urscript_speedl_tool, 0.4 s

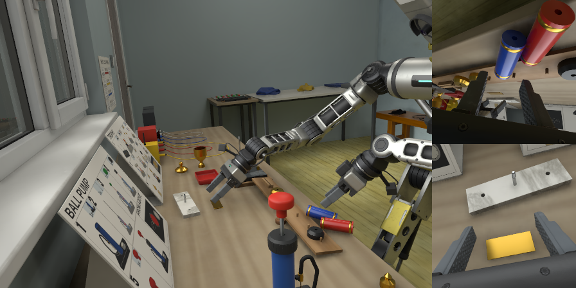R -46 422 980, -75 64 -15, -20 0 98, 80. L 277 390 811, -58 74 34, -51 0 -86, 44. Base. Camera 463, -2 25 97, 100 8 0

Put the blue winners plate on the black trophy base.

speedl(in_tool([0.000, 0.000, 0.000, 0.00, 0.00, 0.00]), a=5) # right
rq_move(70) # right
speedl(in_tool([0.010, 0.001, 0.048, -0.03, 0.00, 0.00]), a=5) # left
rq_move(160) # left
set_base([0.000, 0.000, 0.000])
